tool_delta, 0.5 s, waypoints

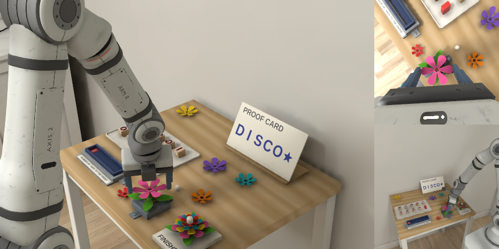R -120 741 1000, -5 95 31, 99 1 12, 81. Base. Camera 810, -2 50 87, 100 4 0

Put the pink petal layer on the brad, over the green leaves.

R495500517500500500499 B500500500
